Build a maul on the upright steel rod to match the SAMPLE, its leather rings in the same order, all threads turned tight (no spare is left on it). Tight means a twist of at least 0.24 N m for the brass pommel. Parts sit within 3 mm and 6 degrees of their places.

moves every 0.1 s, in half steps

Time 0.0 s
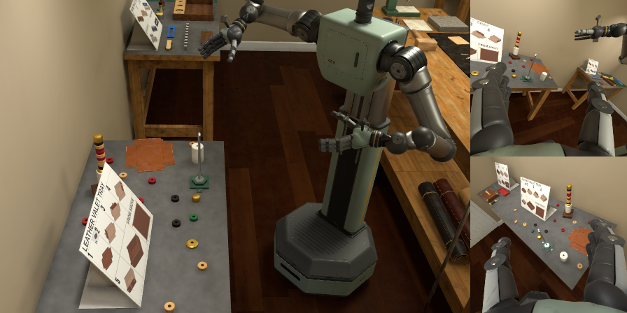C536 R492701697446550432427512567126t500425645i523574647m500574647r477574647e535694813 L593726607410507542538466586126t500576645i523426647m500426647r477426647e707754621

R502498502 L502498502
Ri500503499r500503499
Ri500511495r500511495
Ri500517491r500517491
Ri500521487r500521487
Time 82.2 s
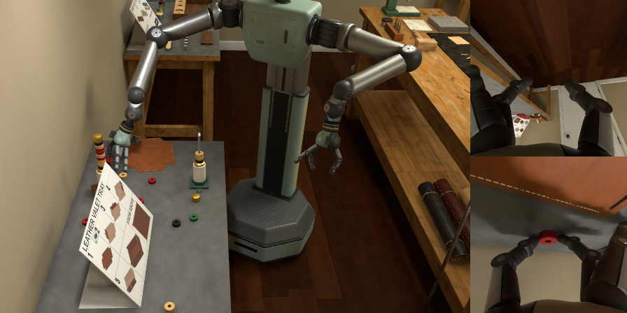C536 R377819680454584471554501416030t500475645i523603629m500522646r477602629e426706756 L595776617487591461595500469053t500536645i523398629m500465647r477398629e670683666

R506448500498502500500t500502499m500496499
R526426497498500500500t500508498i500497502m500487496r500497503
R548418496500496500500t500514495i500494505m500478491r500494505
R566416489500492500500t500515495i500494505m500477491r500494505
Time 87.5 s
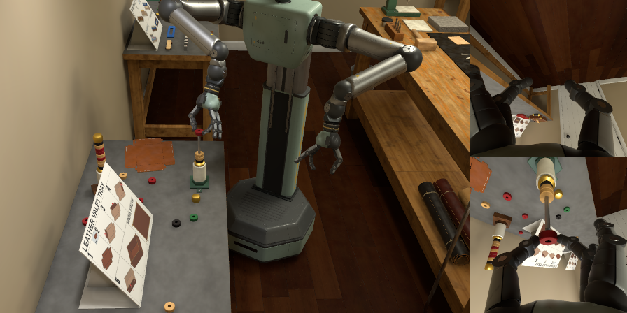C536 R477757648474584452588500452026t500477644i523578645m500520646r477578645e445664725 L595776617487591461595500469053t500536645i523398629m500465647r477398629e670683666

hold
R498516504
R498536504
R498556502e505532486
R498574504502500500500e507542482
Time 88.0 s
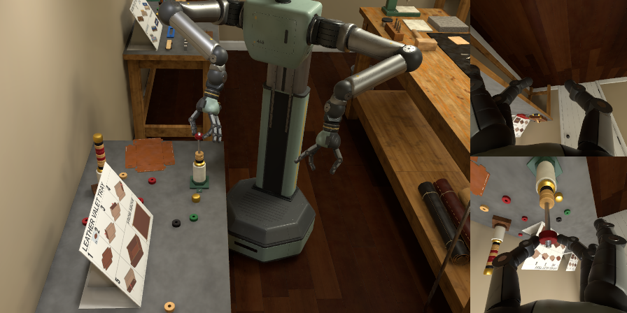C536 R477764648474584452588500452026t500477644i523578645m500520646r477578645e445668723 L595776617487591461595500469053t500536645i523398629m500465647r477398629e670683666

R498576500e503548486
R500572502e505546486
R500550504
R500524504
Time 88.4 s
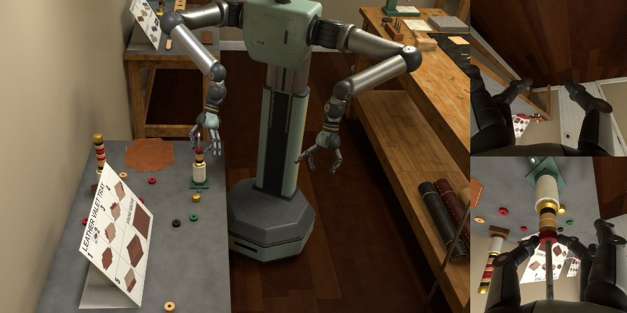C536 R477779647473584453588501452026t500477644i523578645m500520646r477578645e446677720 L595777617487591461595500469053t500536645i523398629m500465647r477398629e670683666

R498510504
hold
hold
hold
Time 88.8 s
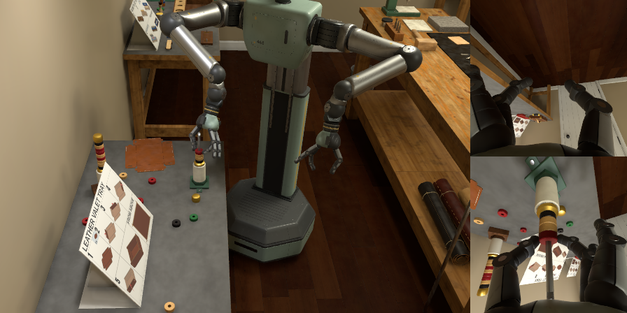C536 R477780648474584452588500452026t500477644i523578645m500520646r477578645e446678720 L595776617487591461595500469053t500536645i523398629m500465647r477398629e670683666

R498500502500498500500t500508498m500488496
Rt500499500m500499500
R498500504500498500500m500501500
R500498506500498500500
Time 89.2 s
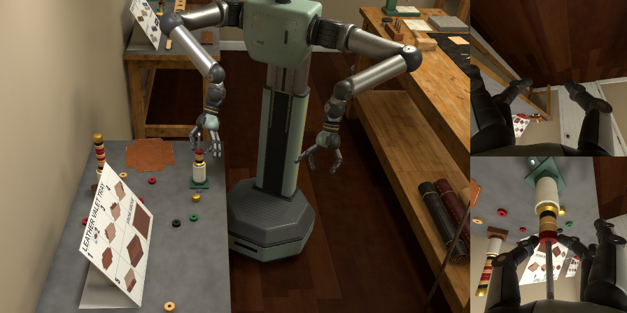C536 R477780648474584452588500453030t500475645i523578645m500522646r477578645e446678721 L595776617487591461595500469053t500536645i523398629m500465647r477398629e670683666

R509494520t500499500m500501500
R518490539
R520488563500504500500t500495500i500502499m500504500r500502499
R511490580500506500500t500491500i500513493m500509500r500512494e490486512
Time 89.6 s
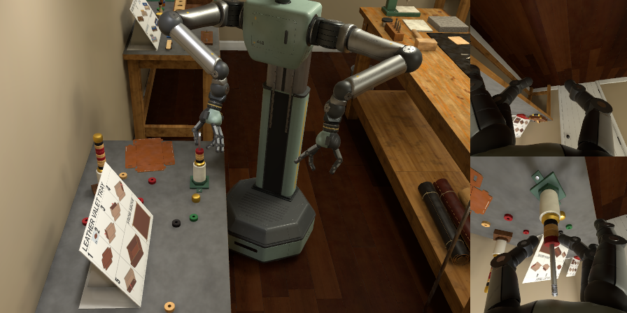C536 R481778658474584453588500452035t500473645i523580645m500525646r477579644e445677722 L595776617487591461595500469053t500536645i523398629m500465647r477398629e670683666

R475500581502508498500t500489500i500516491m500511500r500517491
R435512577504510498500t500492500i500515491r500514492
R413520567504512498500i500511492m500505500r500513491
R404524558504512498500i500507494r500509493e443506580
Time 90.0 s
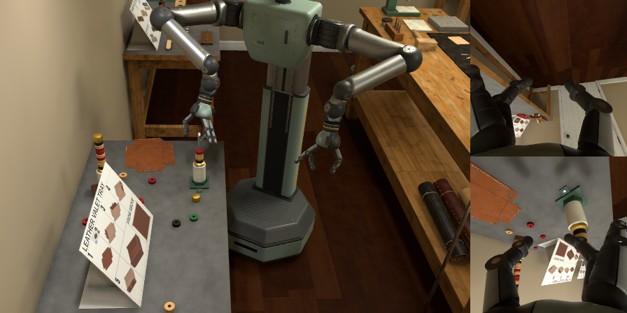C536 R467781673472585457584500445053t500464645i523597634m500534646r477597634e435677734 L595776617487591461595500469053t500536645i523398629m500465647r477398629e670683666

R403526536504512496500i500505496r500507494
R401528516504512496500i500504496e457524578
R400530496504510498500r500502498e466540563
R397532482504510498500i500504496r500503497e481530539
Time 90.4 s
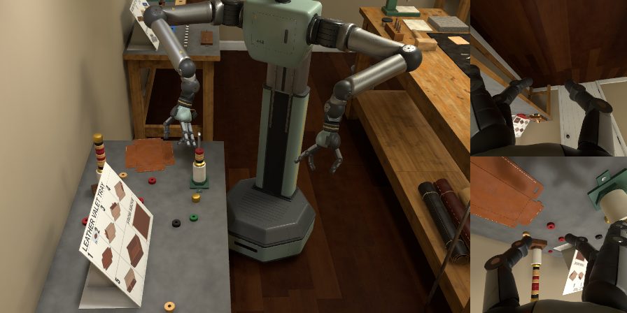C536 R445788675470587462579500438054t500464645i523598633m500535646r477600631e425682750 L595776617487591461595500469053t500536645i523398629m500465647r477398629e670683666

R399532470502512496500
R404528462502512496500i500504496
R406530460502512498500
R408530457502510498500
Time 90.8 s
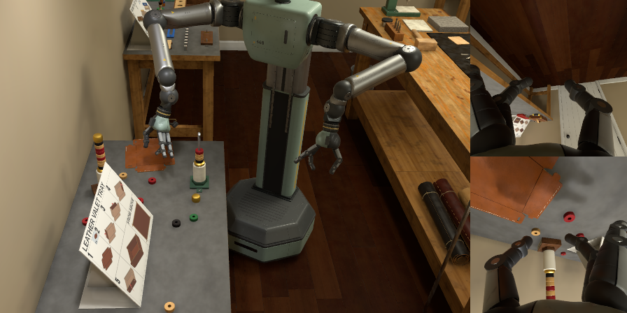C536 R423796667469589467573500432054t500464645i523598633m500535646r477600631e425687751 L595776617487591461595500469053t500536645i523398629m500465647r477398629e670683666

R406530458504510498500e518520459
R406530460504512498500e524524453
R408534459502512498500i500504496e530538449
R415540463502510498500e538548443
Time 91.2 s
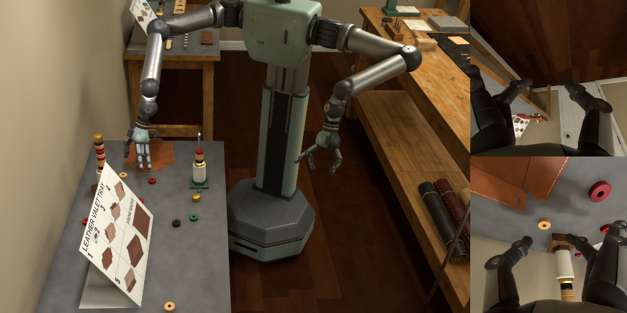C536 R402803658468591472567500426054t500464645i523598633m500535646r477600631e430693741 L595776617488591461595500469053t500536645i523398629m500465647r477398629e670683666

R445542476e534546455
R478540493e523540475
R496526502i500504496e514524487
hold
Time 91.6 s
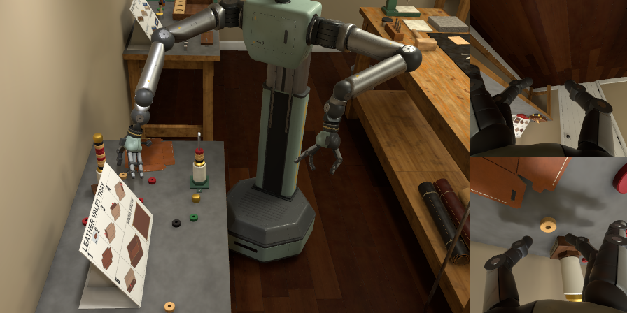C536 R397811655468591472566500425054t500464645i523597634m500535646r477600631e435700735 L595776617487591461595500469053t500536645i523398629m500465647r477398629e670683666

hold
hold
Ri500504497
hold
R500498500
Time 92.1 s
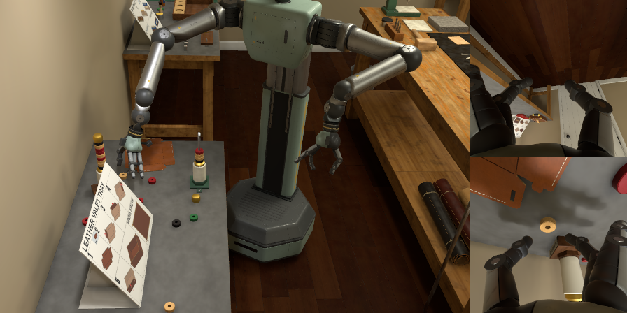C536 R397811655468591472566500425054t500464645i523599633m500535646r477600631e435700735 L595776617487591461595500469053t500536645i523398629m500465647r477398629e670683666

R502498500i500504496
hold
Ri500504497
Ri500502498
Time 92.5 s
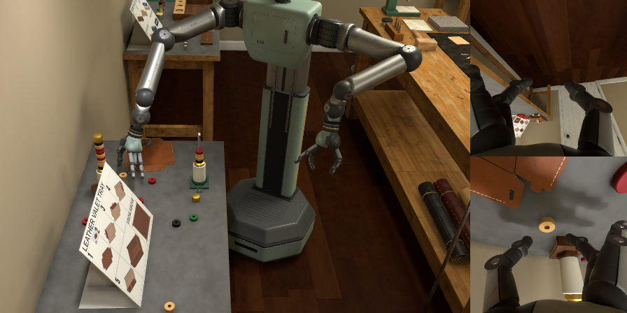C536 R398811655468591472566500425054t500464645i523600632m500535646r477600631e435700735 L595776617487591461595500469053t500536645i523398629m500465647r477398629e670683666

Ri500503497
R500502502t500503500m500497500r500502498
R498512500t500505500m500495500
R498524500
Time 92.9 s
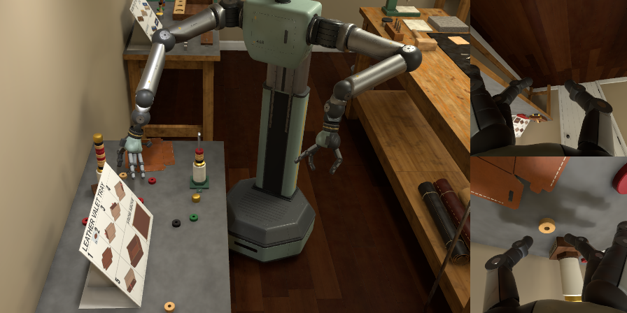C536 R397812655468591472566500425050t500465645i523602629m500533646r477600632e436701734 L595776617487591461595500469053t500536645i523398629m500465647r477398629e670683666

R496532500498502498500t500505500m500495500
R498532498t500505500m500495500
R498522500500500500500t500505500m500495500
R500512502t500505500m500495500
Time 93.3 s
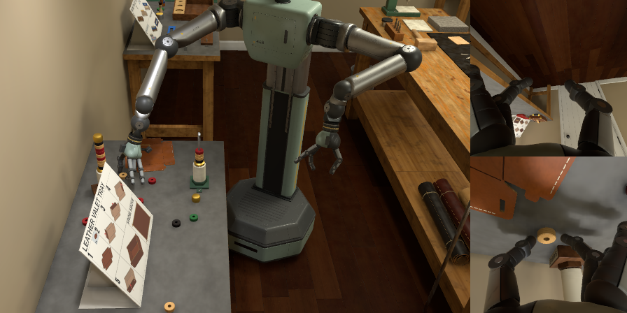C536 R397818654469591472566500425039t500471645i523603629m500527646r477599632e439707732 L595776617487591461595500469053t500536645i523398629m500465647r477398629e670683666

R502504504500498500500t500505500m500496500
R500500504500496500500t500505500m500495500
Rt500505500m500496500e502512504
R500500502498498500500t500505500m500496500
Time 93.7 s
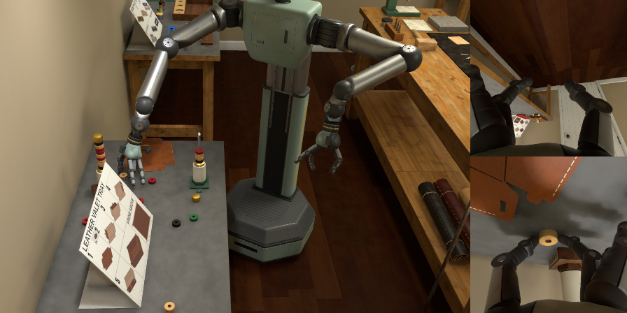C536 R397819654469591472567500426030t500475645i523603629m500523647r477599632e439708733 L595776617487591461595500469053t500536645i523398629m500465647r477398629e670683666

R500500502498496500500t500503499m500495498
R502486502500498500500t500508497i500495504m500486495r500500499
R502460502500502500500t500514495i500494505m500478491r500497502
R512432500t500513496i500494505m500481493r500494504
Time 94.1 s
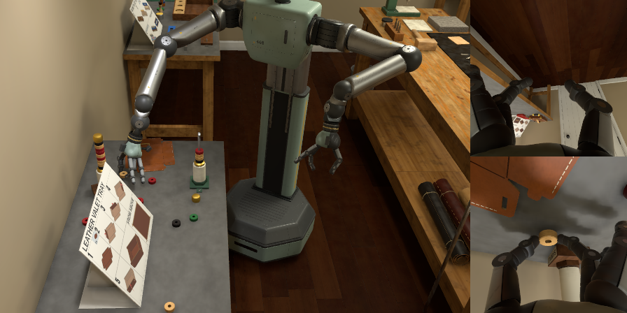C536 R397815654469591471568500426027t500476644i523599632m500521646r477596635e436705734 L595776617487591461595500469053t500536645i523398629m500465647r477398629e670683666

R536416499500498498500t500507498i500494505m500488497r500495504
R558410496500492500500i500494505m500490497r500497502
R570410491500486500500t500508497i500493505m500487496e484440513
R574416491500484500500t500510497i500493504m500484495r500499500e492444504
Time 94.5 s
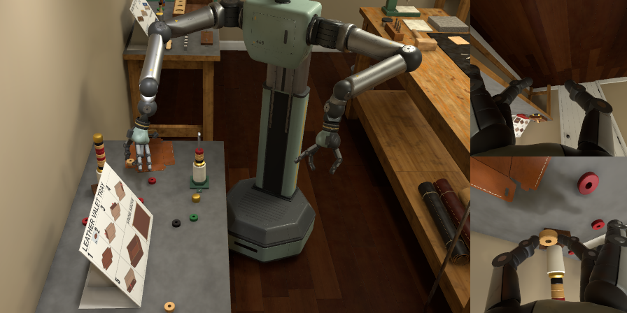C536 R408797652471590469572499430027t500476644i523592638m500521646r477590640e431692740 L595776617487591461595500469053t500536645i523398629m500465647r477398629e671683666

R574420493502486500500t500512496i500493504m500482493r500497502
R574420491502484500500t500513496i500493504m500480492r500495503
R574420491500484500500t500515495i500493504m500478491r500495503
R576418491500484498500i500493503r500498501
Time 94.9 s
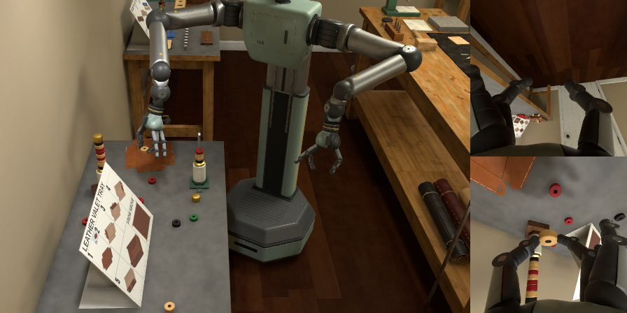C536 R424779650474590466580500439026t500477644i523584642m500520646r477585642e430682741 L595776617487591461595500469053t500536645i523398629m500465647r477398629e670683666

R574418493500484498500r500498501e510452490
R576416491500484500500i500496502r500498501e513454485
R576420491502484500500e515460485
R578422491502484500500e519460481
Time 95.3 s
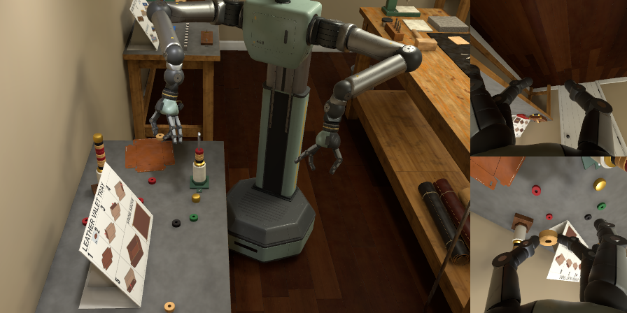C536 R441761647479591463586500450026t500477644i523578645m500520646r477583643e432672740 L595776617487591461595500469053t500536645i523398629m500465647r477398629e670683666

R578424493500486500500e521458481
R584428497500486500500t500512496m500481493r500498501e525456479
R590436499500484500500t500507498m500489497e529454477
R590454503500484500500t500505498m500491497e531462475
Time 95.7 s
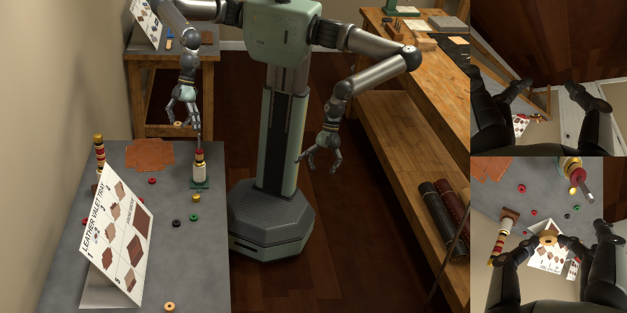C536 R459746646483590461592500460027t500477644i523577646m500521646r477582644e437662736 L595776617487591461595500469053t500536645i523398629m500465647r477398629e670683666

R588474509500486500500
R574500511502490498500r500499500
R552518510500494498500m500491497
R530524507
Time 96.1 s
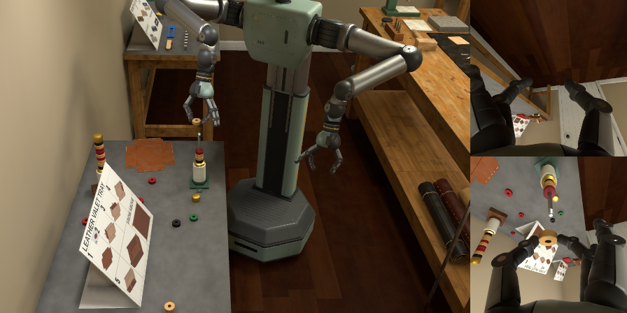C536 R476745647486591460595500467028t500476644i523577646m500521646r477580644e441660731 L596776617487591461595500469053t500536645i523398629m500465647r477398629e670683666

R512518504r500497501
R502514504
R498510504
R498506504
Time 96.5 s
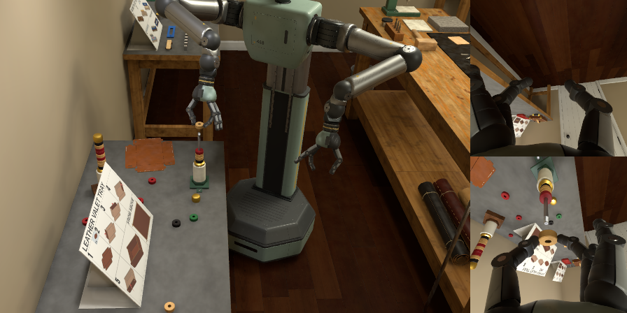C536 R478749647487591460595499468028t500476644i523577646m500521646r477578645e441662730 L595776617487591461595500469053t500536645i523398629m500465647r477398629e670683666

R498502502
R498502502
hold
hold
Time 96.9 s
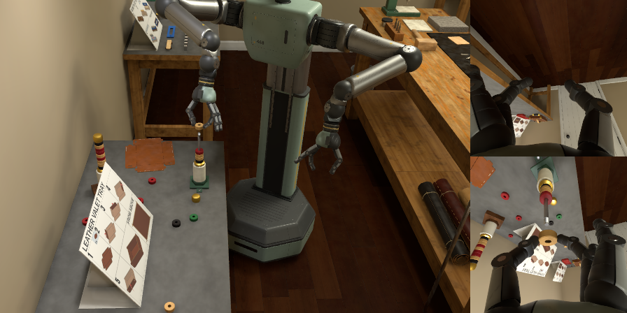C536 R478749647487591460595499468028t500476644i523577646m500521646r477578645e441662730 L595776617487591461595500469053t500536645i523398629m500465647r477398629e670683666

R500498504
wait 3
R498498504
hold
R498498504
hold
hold
R498512504
R498524506
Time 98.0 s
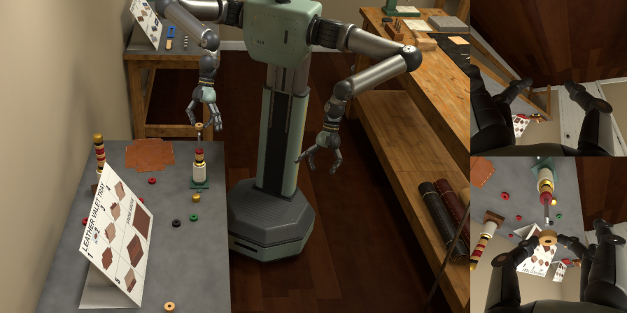C536 R477750647487591460595499468028t500476644i523577646m500521646r477578645e441663730 L595776617487591461595500469053t500536645i523398629m500465647r477398629e670683666

R498524504
R498516504
R498512504
R500510504
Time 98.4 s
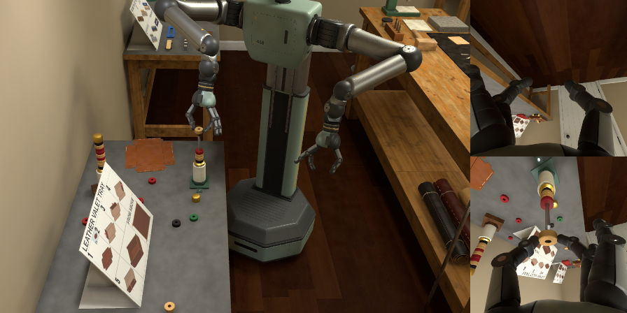C536 R477755648487591460595499468028t500476644i523577646m500521646r477578645e441666729 L595776617487591461595500469053t500536645i523398629m500465647r477398629e670683666

R500508502
R500504502
R498502504
hold
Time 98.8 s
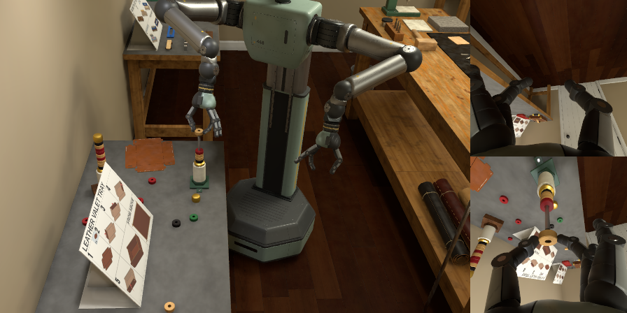C536 R477756648487591460595499468028t500476644i523577646m500521646r477578645e441666729 L595776617487591461595500469053t500536645i523398629m500465647r477398629e670683666

hold
R500498502
R500500502
R500512502
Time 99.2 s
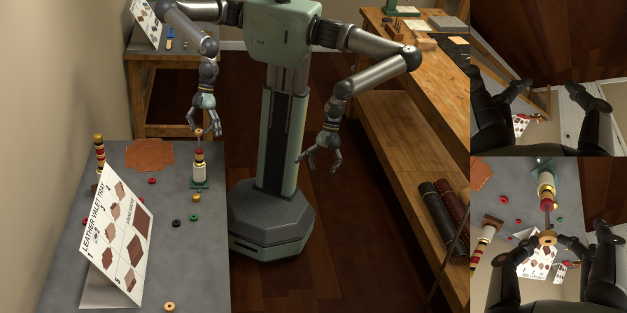C536 R477757648487591460595499468028t500476644i523577646m500521646r477578645e441667729 L595776617487591461595500469053t500536645i523398629m500465647r477398629e670683666

R500530502e504512492
R498548502
R498558504
R498564504
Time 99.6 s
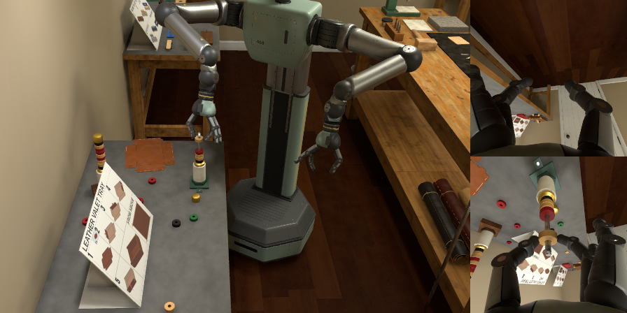C536 R477766647487591460595499467028t500476644i523577646m500521646r477578645e441671727 L595776617487591461595500469053t500536645i523398629m500465647r477398629e670683666

R498560504
R500540502
R500522502
R500508504
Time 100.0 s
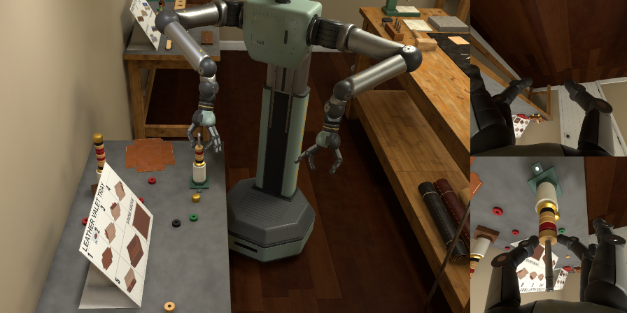C536 R477776647487591460595499467028t500476644i523577646m500521646r477578645e441678726 L595776617487591461595500469053t500536645i523398629m500465647r477398629e670683666

hold
hold
R498500502
Rt500505499m500493498
R498500504500498500500t500502500m500498500
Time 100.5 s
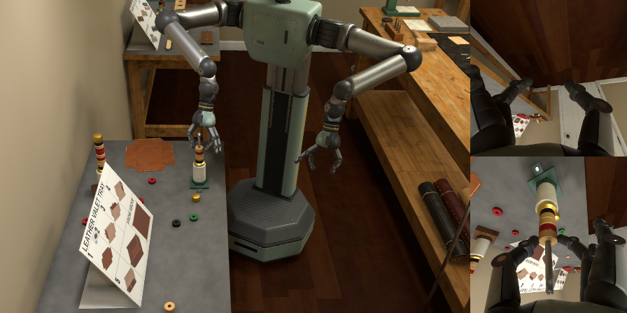C536 R477776647487591460595499468028t500476644i523577646m500521646r477578645e441678726 L595776617487591461595500469053t500536645i523398629m500465647r477398629e670683666

Rt500499500m500501500
R498500502500498500500
R500500504500496500500t500499500
R505494520500498500500t500499500m500501500
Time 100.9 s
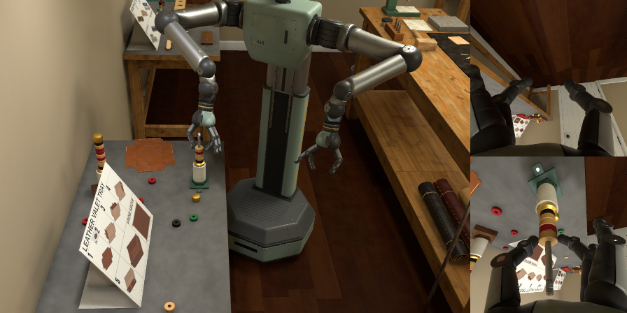C536 R477776648488591460595500470031t500474644i523577646m500522646r477578645e441678726 L595777617487591461595500469053t500536645i523398629m500465647r477398629e670683666

R510490540500502500500t500496500m500503500e494488508
R510488562t500492500i500508496m500508500r500508496e487482519
R501490574500502500500t500489500i500514492m500511500r500516491e477492529
R464504565t500492500i500519488r500517490e462504550
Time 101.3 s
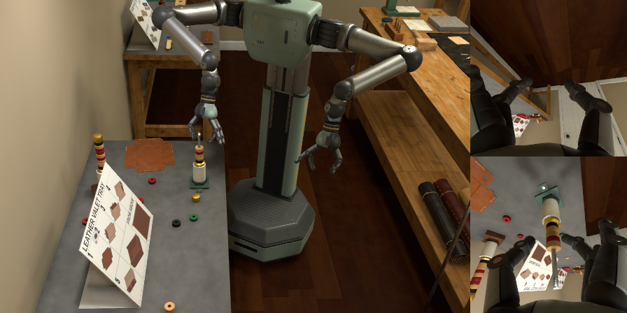C536 R478775661487591460595500468047t500467645i523587641m500531646r477588640e437675731 L596776617487591461595500469053t500536645i523398629m500465647r477398629e670683666

R428522549500502500500i500515490r500515490e454514564
R409532538i500511492m500503500r500510492e455520570
R407534526i500507495r500507494e461522568
R406538510502500500500i500504496e472524551
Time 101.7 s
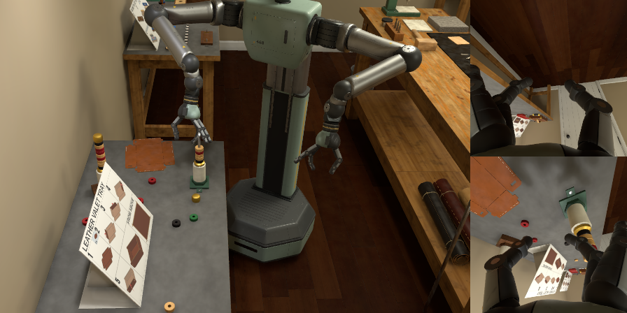C536 R459782668487591460595500468053t500464644i523601631m500535646r477601631e427679746 L595776617487591461595500469053t500536645i523398629m500465647r477398629e670683666

R414544493e485526531
R419548473i500501499e496528506
R426550459500500498500r500501499e503530486
R432550451e513532469 Le498498496
